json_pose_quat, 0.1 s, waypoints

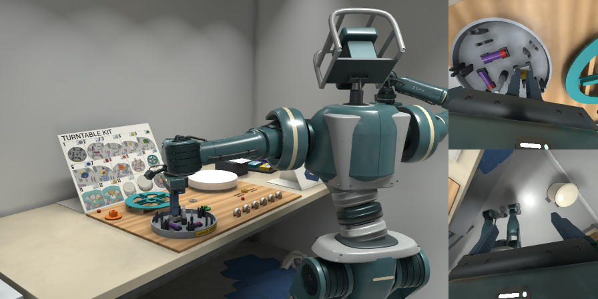R 307 -293 263, -1 0 -100, 0 -100 0, 110. L 244 506 51, 1 0 -100, 99 10 1, 13. Base. Camera -1097 686 531, 95 -25 -20, -25 -97 1
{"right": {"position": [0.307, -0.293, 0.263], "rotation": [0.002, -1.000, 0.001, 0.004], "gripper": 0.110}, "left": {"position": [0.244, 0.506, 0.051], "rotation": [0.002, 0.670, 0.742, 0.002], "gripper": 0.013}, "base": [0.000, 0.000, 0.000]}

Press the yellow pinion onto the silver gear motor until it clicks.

{"right": {"rotation": [0.001, -1.000, 0.000, 0.000]}, "left": {"position": [0.245, 0.506, 0.053], "rotation": [0.002, 0.669, 0.743, 0.001], "gripper": 0.000}}
